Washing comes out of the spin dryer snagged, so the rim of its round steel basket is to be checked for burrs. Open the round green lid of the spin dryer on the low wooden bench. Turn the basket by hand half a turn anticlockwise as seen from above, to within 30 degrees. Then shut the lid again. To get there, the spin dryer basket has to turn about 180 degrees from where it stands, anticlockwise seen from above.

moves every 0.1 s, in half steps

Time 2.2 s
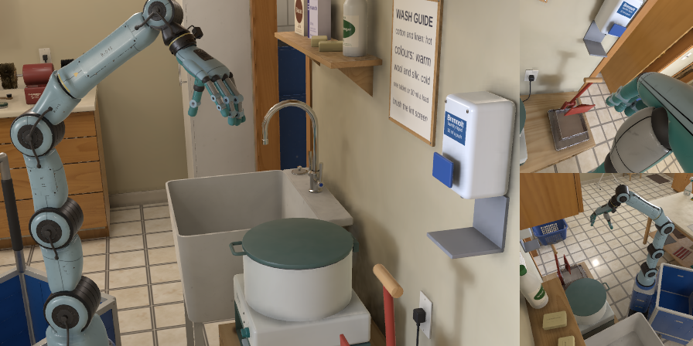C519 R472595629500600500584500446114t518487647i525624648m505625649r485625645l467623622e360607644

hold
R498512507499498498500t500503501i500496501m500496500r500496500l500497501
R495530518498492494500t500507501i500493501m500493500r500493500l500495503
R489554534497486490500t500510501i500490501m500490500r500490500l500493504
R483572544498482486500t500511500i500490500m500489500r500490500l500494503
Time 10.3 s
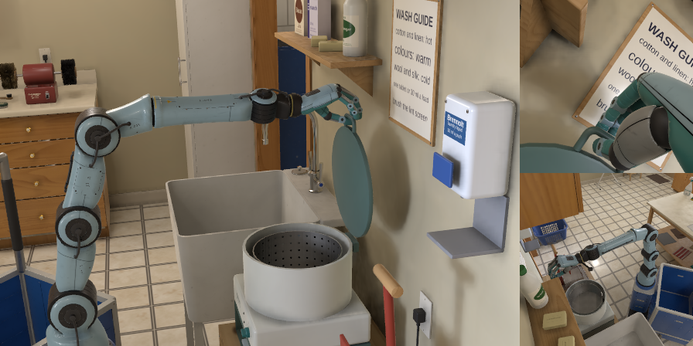C519 R561618698574565516563424514002t518544648i525564648m505563647r485569644l467564630e395610652

Rt500499499i500506500m500506500r500505500l500506500
Rt500494500i500509501m500510501r500507501l500510500
Rt500493500i500508501m500509501
Rt500493500i500505501m500506501r500503501l500508500
Rt500496500i500503500l500505500
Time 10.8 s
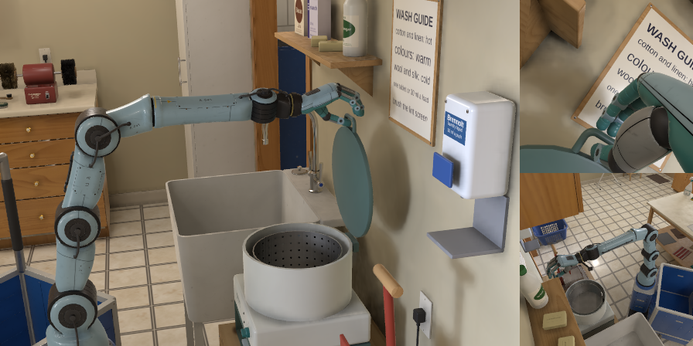C519 R561617698575564517563423514020t518535647i525573649m505574648r485576645l467575630e395610652

R498500499t500500501
R493496498i500501500
R487490497
R481484497t500501500
R472478495
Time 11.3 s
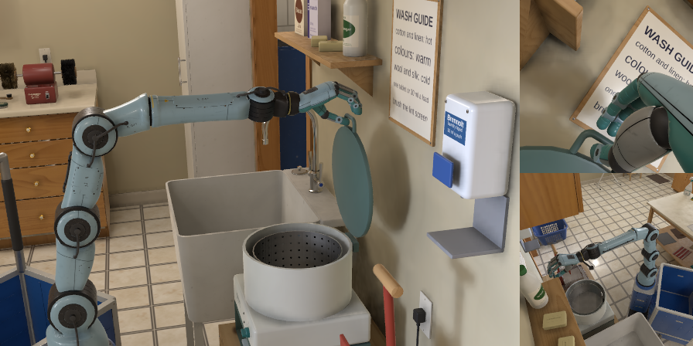C519 R558615697575564517563423514020t518536648i525575649m505574649r485576645l467578630e393610651

R465474493499500502500
R462478490498502507500
R462484491498500515500
R463492493497500519500
R462496496496498522500
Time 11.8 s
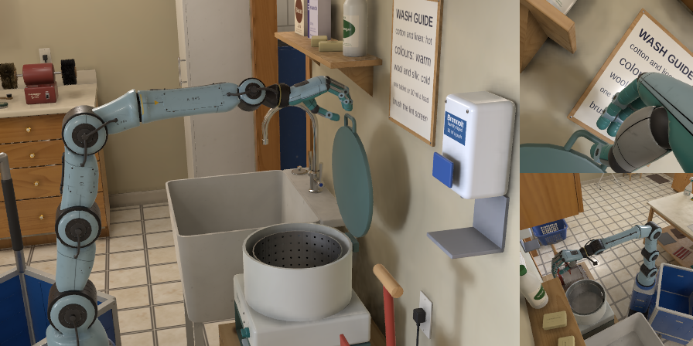C519 R552612695572568515567427513020t518537648i525575649m505574649r485576645l467578630e387609650

R453498496495498526500
R439514496491502538500
R422534496491508550500
R415556500491516558500
R418570503492522562500
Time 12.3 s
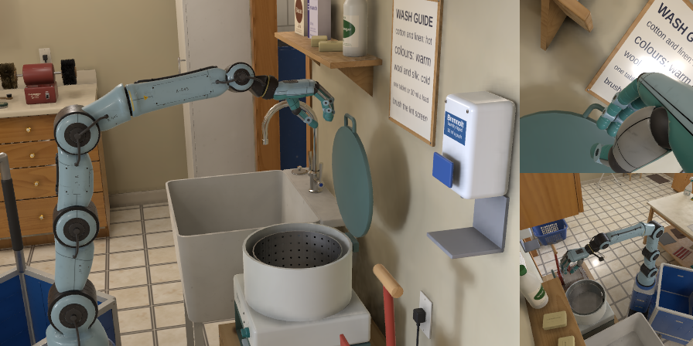C519 R538617694551586509584448514020t518536648i525575649m505574649r485576645l467578630e383608649

R427582507494528562500
R437590513495534559500t500503499i500498500m500499500r500498500l500497500
R448592516499540556500t500502499i499500500m500501500r500496500
R455596518500544554500t500506498i500498499m500499500
R462600521503548551500t500500501i500499500r500499500
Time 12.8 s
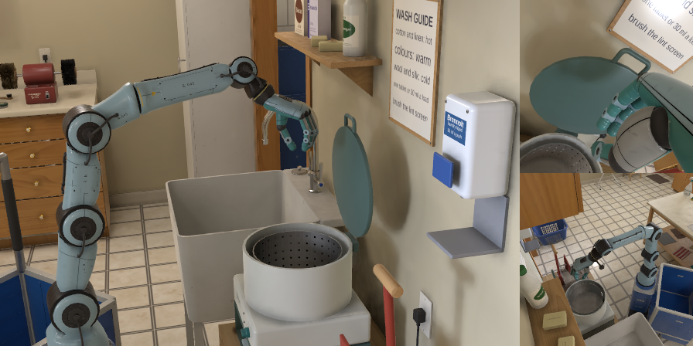C519 R523638696510599500599490490016t518540647i525573649m505574649r485572645l467575630e388609653

R465604522507550548500t500499500i501500500m500501500r500499500
R467610525511552547500t500504499i500497500m500499500
R470616527512552544500t500501500i500499500
R472620528515554540500t500501500i499500500m501500500
R475626530516556535500t500505499i500498499m500499500
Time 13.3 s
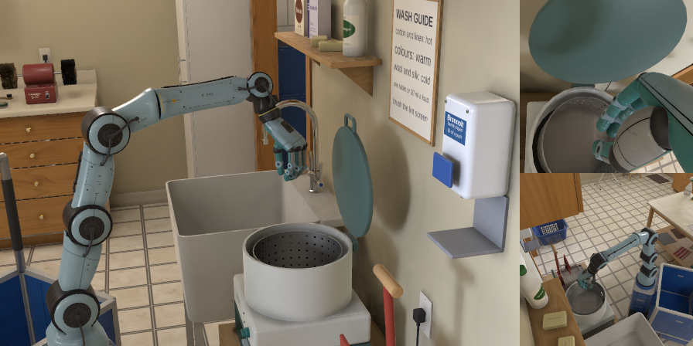C519 R514661702481598511587521456014t518541647i525572649m505574649r485571645l467575630e398612659

R477632531519560530500t500499501i500500501
R478636533517560526500t500501500i501500500m499500500
R480640534516560521500t500505499i500497500m500498500
R482640534514560515500t500499500i500499500m500501500
R486630531509556510500t500497501m500498501
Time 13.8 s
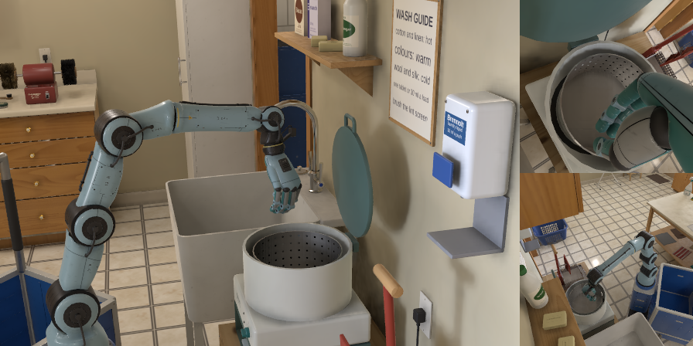C519 R510686709475592530560539430008t518545647i525569649m505572649r485571645l467575630e405615663

R488614526505550505500i500502500
R493594519502534501500i500501500
R495574512
R497546505
R499522502500502500500
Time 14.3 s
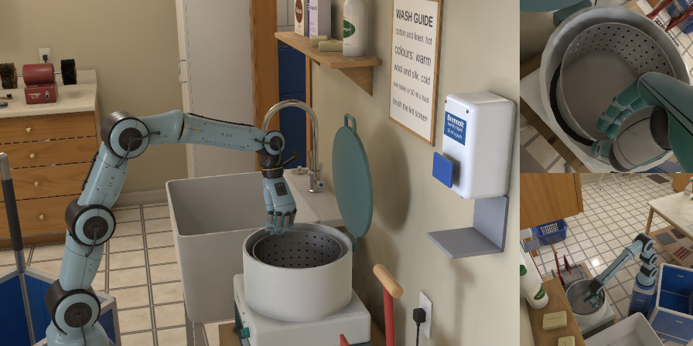C519 R509705714481591538542542420013t518541648i525571649m504571650r485571645l467575630e409617666

hold
R500502500
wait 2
R498506501
R496518501
R494530502
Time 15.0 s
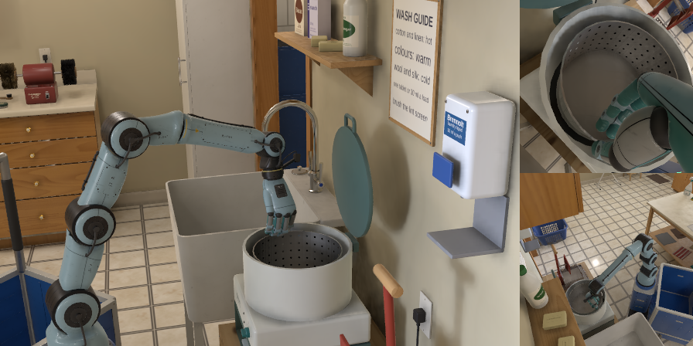C519 R509707714481591538542542419013t518541648i525571649m504571650r485571645l467575630e409617666

R495540503
R497538505
R497534505t500501500m500498499l500498500
R497524505t500504500i500497500m500495499r500496500l500495500
R497518505t500501500i500496500m500494500r500495500l500494500
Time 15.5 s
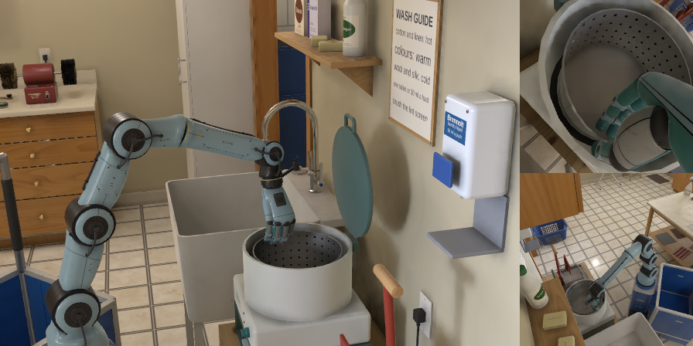C519 R508714715481591538542542419011t518541648i525571649m504569649r485571645l467573630e410618667

R499510502i500495500r500495500l501494500
Ri500495500m500495500r500495500l501494500
R500502500i500495500m500495500r500495500l500495500
Ri500495500m500499500
Rt500506499i500498499m501498499r500495500l500496500
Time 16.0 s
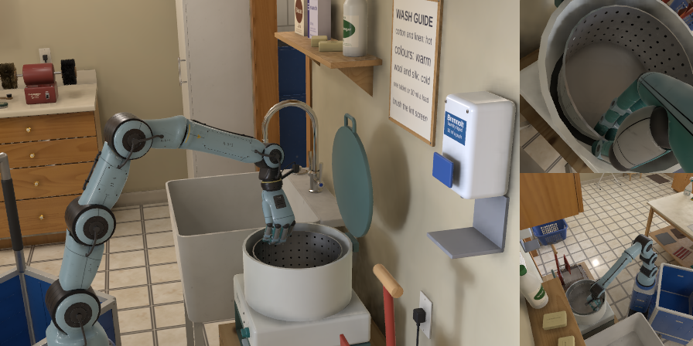C519 R508715715481591537542542419005t518541648i525563649m504563650r485563645l467564630e410618667

Rt501514496i499496498m501497498
R496500501500498500500t502521493i499493496m501494497r500497499
R489500497500488500500i499492497r501495498
R477500490500476500500t502520493m500493497l500499499
R464500481500462500500r501495498
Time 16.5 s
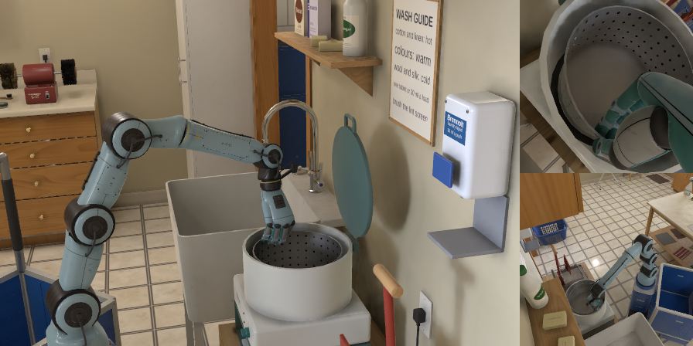C519 R506715714479591536546542422001t518544648i525562648m505563649r485562645l467561630e409617667

R453500471501452502500
R446500461501440502500t501519493
R443500451501434502500
R445500442501430502500
R449500435501428502500
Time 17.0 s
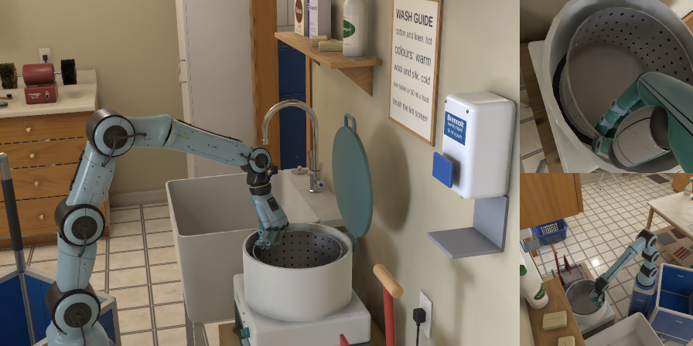C519 R497715707466591524574542447000t520545648i525562649m505564650r485561645l467560629e399613660

R456500429501428502500t498518493i499491496m501492496
R463500423501428502500
R470500421500428500500
R478500419500426500500
R488500416498426501500
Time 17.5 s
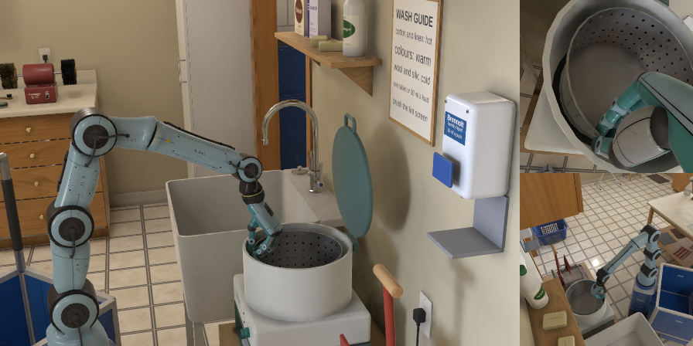C519 R490715692459591505591541491000t521545647i524563648m505563649r485561645l467560629e391610653

R496500416499428502500t496517494r501495498
R506500415499428502500
R514500415499428502500
R523500417501426502500
R531500421500426500500
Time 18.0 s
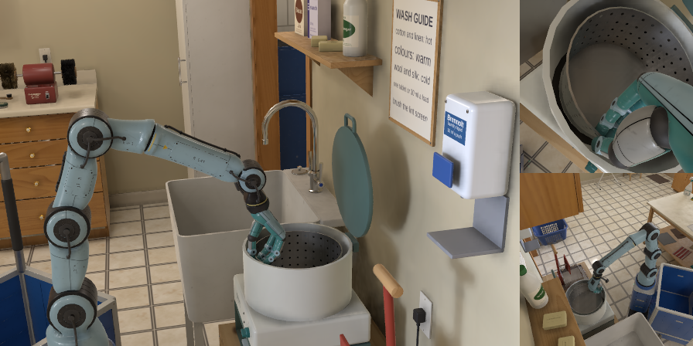C519 R492715676462591483583542538000t521545648i524563648m505564649r485561645l467560629e391610649

R540500425500428500500t495517494i500491497
R545500430498428501500
R553500436498428501500
R561500440498428501500
R566500447498428501500
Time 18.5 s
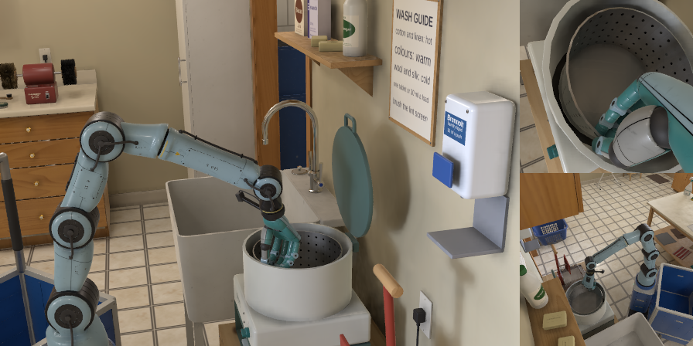C519 R502715663476591467553541574000t520545648i525563649m505563649r485561645l467560629e401613647

R572500454498428501500
R574500461498426501500
R578500468498426501500
R581500478498426501500t495517493m500493497r501495497
R583500486498428499500
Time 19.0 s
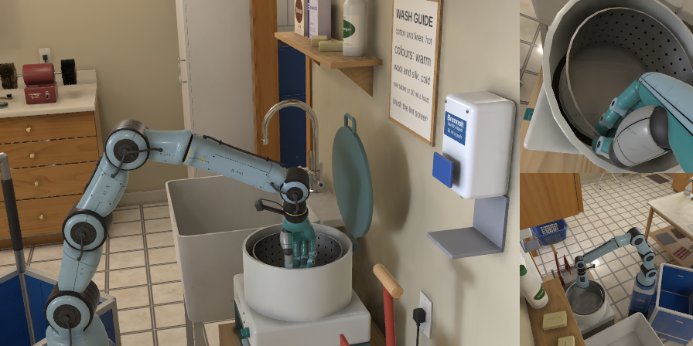C519 R515715656493591459514541590000t519545648i525563649m505563649r485561645l467560629e417619646

R583500494498428499500
R580500503498430499500
R573500509498436499500
R564500514498444499500t497512496i500494498m500495498r500497499
R552500515498456499500t499504499i500498499m500499499r500499500
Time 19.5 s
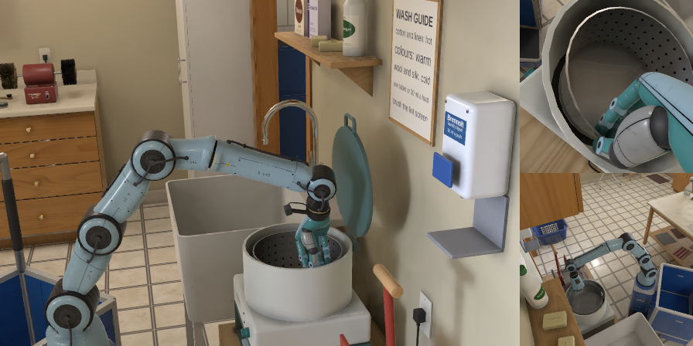C519 R530715657514591461469541586000t518545648i525563649m505563649r486561645l467560629e432626648

R537500513498468499500t500499500i500501500m500501500r500501500
R522500506498482499500l500501500
R513500503i500501500m500501500r500501499l500502500
Rt500499500i500501500m500501500
Rt500497500i500503500m500503500r500503500l500504500
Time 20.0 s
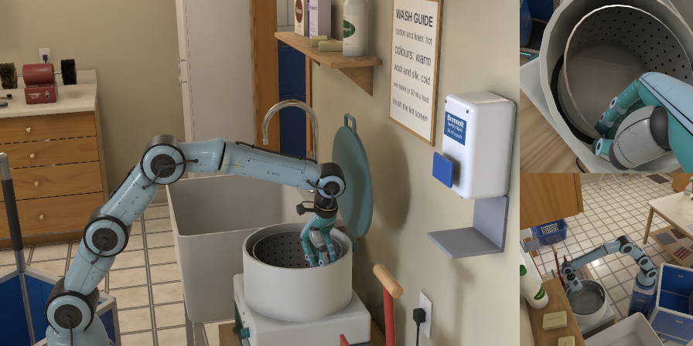C519 R537715660521591464454542578005t518543648i525565649m505566650r485563645l467562629e436629650

R501500498500500500500t500495500i500507500m500507500r500506500l499507500
Rt500497500i499508500m500508500r500511500l499509500
Rt500496500i500504500m500504499r500507500l499508500
R498488501r500503500l500506501
R496468501t499495501i500499500m500498500
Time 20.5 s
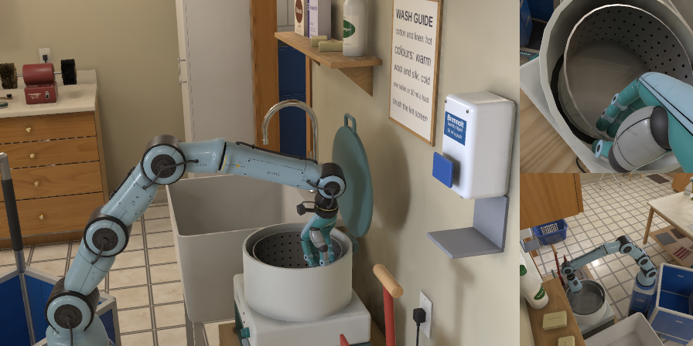C519 R537715659521591464454542578013t518542647i525572649m505573649r485573645l466572629e436629650

R495446505500510500500l501502500
R494428510500526500500t499493501i500501500m500501500r500501500l501502500
R492416517502542499500t500491501i500503500m500503500r500503500l500504500
R489404522504554501500t500496500
R486396525509562502500t500501500m500502500
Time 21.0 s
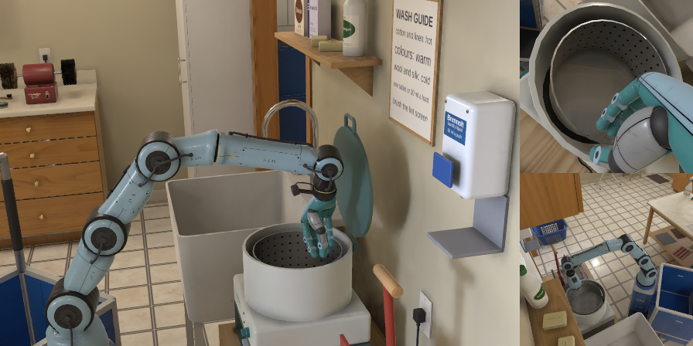C519 R535703661516591461467542584022t517533648i525573649m505573649r485574644l467577630e432627650

R486390526513566503500t500504500
R487388528517568502500
R487388528519566501500
R489390528522566498500
R488392526524564496500
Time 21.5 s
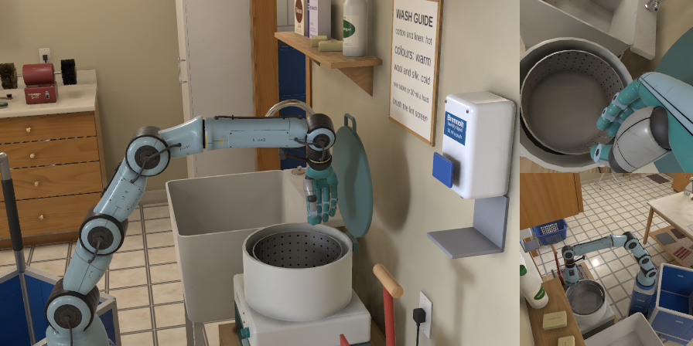C519 R532681667497595467509533594020t518536648i525574649m505575649r485575645l467578630e426623648

R490396525527564493500
R490396525528562488500
R493396527529562484500
R495398528530560481500
R497400528529560478500
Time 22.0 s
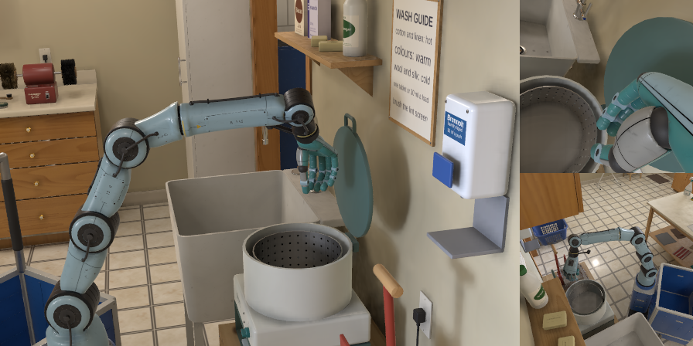C519 R530657674494599491555511583020t518536648i525574649m505575649r485575645l467578630e413616646

R497404528529558476500
R500406529528558472500
R502408531527556468500
R506408531523554463500
R509406535522552459500
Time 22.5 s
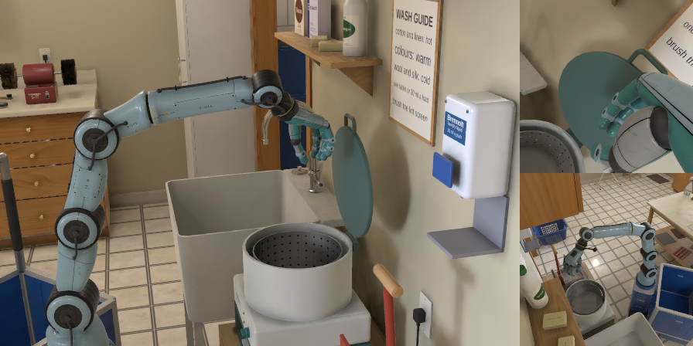C519 R531638681513599509583484553020t518536648i525574649m505575649r485575645l467578630e395610646

R516404537520548453500
R525402541519544447500
R541406545518536443500
R554412548517530440500
R564432545515520442500
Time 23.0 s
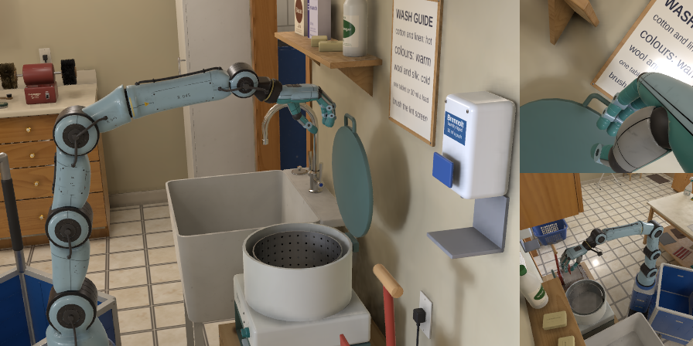C519 R539618689549586513583449522020t518537648i525574649m505575649r485575645l467578630e383608648

R564456539513510447500
R563480533508504454500
R552500525506500467500
R542510518503500479500
R534516511500498485500e525502508
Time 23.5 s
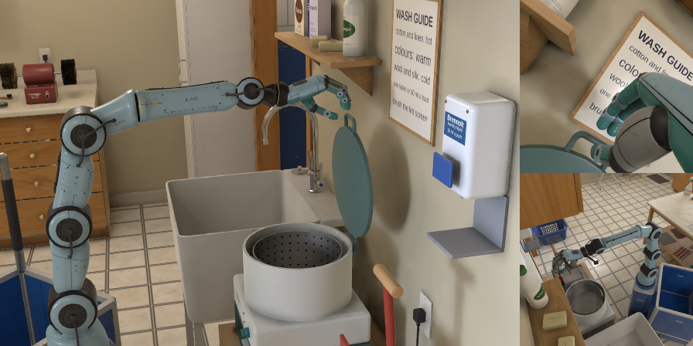C519 R552612695572567516566426514020t518537648i525574649m505575649r485575645l467578630e387609650

R525514508e520500505
Re511498503
R507504502501500498500
hold
hold
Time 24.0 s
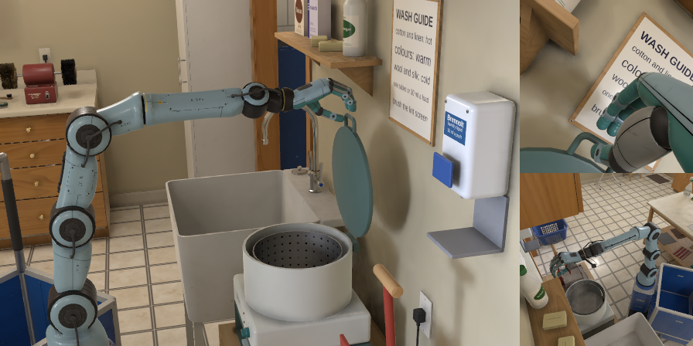C519 R555613697575565517563424514020t518537648i525574649m505575649r485575645l467578630e390609650

hold
hold
R506506500
R511514503t500503500i500499500m500498500r500499500l500497500
R518520504t500506500i500495500m500495500r500495500l500494500
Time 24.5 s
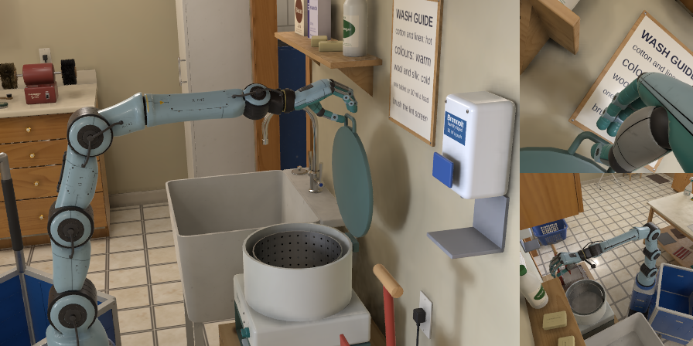C519 R556614697575564517563424514020t518537648i525574649m505574649r485575645l467578630e390610650

R518520505
R516512504t500506500i500495500m500495500r500495500l500494500
R511510503t500505500i500495500m500495500r500495500l500494500
Rt500500499i500495500m500495500r500495500l500494500
Rt500499499i500495500m500495500r500495500l500494500
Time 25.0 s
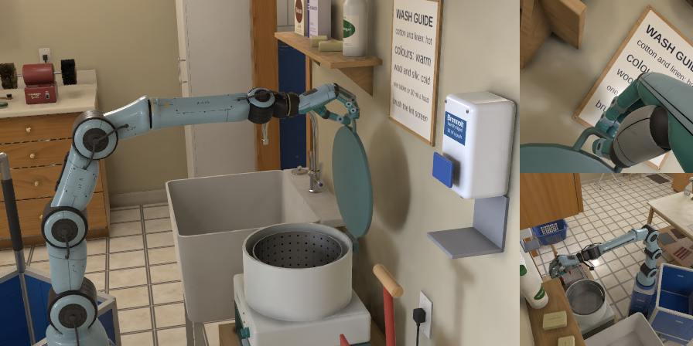C519 R559617698575564517563423514006t518543648i525567650m505567649r485567645l467567630e393612651

Rt500503499i500499500m500499500r500499500
Rt501511498i500497499m500499499r500499500
Rt502517495i499495497m500499498r500498499
Rt502518494i499492497m500497498
R498498499m500496498r500496498
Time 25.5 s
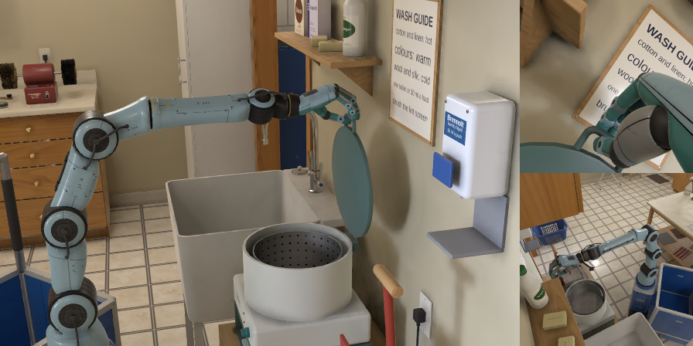C519 R559617698575565516563424514002t518546648i525565649m505566649r485567645l467564630e393612651

R495496497
R480496495t501515495
R458498489501500502500
R427502482499500504500
R399510478500502506500i500493497
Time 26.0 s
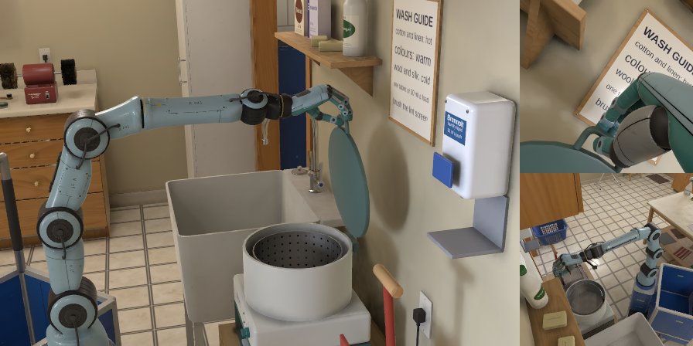C519 R552618696574565517564424514002t518546648i525565649m504565648r485566645l467564630e388611650

R377520473498502507500
R364532470498502509500
R360542472498500509500
R360552472498500509500
R362562473498500509500
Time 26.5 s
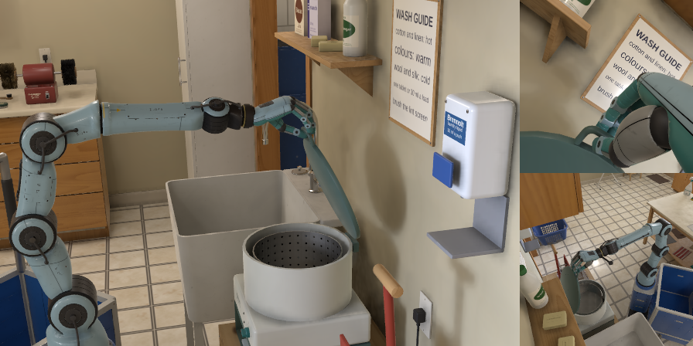C519 R525626690571569515567427515001t519545648i525564648m504565648r485566644l467564630e363611643

R367572474499500511500t499516494i499495498
R373580476499500511500r501497499
R380588477499500511500t498516494
R385596479499500511500
R391602480499500511500
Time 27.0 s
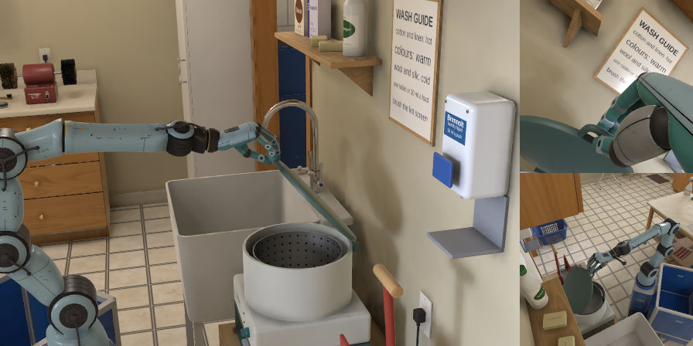C519 R501643685567573515571432516000t519547648i524563648m504564648r485566645l467564630e340618636

R398610482499500511500e413548468
R406614482498500509500t498514495e421554469
R415622484498500509500r501496498e430560471
R424626485499500511500t498513495r501495498e439566473
R432632487499500511500e448572477
